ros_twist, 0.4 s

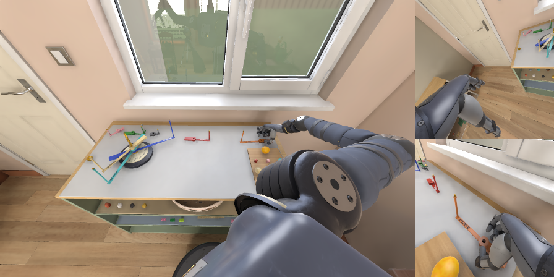R 279 -663 27, 16 41 -90, 94 -33 2, 22, tips 17 21 107, 17 72 107, 6 43 74, -10 40 66, -22 38 59. L 414 401 372, 0 0 -100, -100 0 0, 96, tips 15 12 123, 21 -106 124, 4 -106 125, -13 -107 122, -28 -104 102. Base. Head -45 46. Camera 107 -57 604, 49 -49 -72, -71 -71 0

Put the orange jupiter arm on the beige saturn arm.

right_twist: {linear: {x: 0.003, y: 0.001, z: -0.046}, angular: {x: 0.00, y: 0.00, z: 0.00}}
right_gripper: {position: 0.022}
right_thumb: {thumb_x: 0.000, thumb_y: 0.000, thumb_z: 0.000}
right_index: {index_x: 0.000, index_y: 0.000, index_z: 0.000}
right_middle: {middle_x: 0.000, middle_y: 0.000, middle_z: 0.000}
right_ring: {ring_x: 0.000, ring_y: 0.000, ring_z: 0.000}
right_little: {little_x: 0.000, little_y: 0.000, little_z: 0.000}
left_twist: {linear: {x: 0.000, y: 0.000, z: 0.000}, angular: {x: 0.00, y: 0.00, z: 0.00}}
left_gripper: {position: 0.096}
left_thumb: {thumb_x: 0.000, thumb_y: 0.000, thumb_z: 0.000}
left_index: {index_x: 0.000, index_y: 0.000, index_z: 0.000}
left_middle: {middle_x: 0.000, middle_y: 0.000, middle_z: 0.000}
left_ring: {ring_x: 0.000, ring_y: 0.000, ring_z: 0.000}
left_little: {little_x: 0.000, little_y: 0.000, little_z: 0.000}
cmd_vel: {linear: {x: 0.000, y: 0.000}, angular: {z: 0.000}}
head: {pan: 0.00, tilt: 0.00}
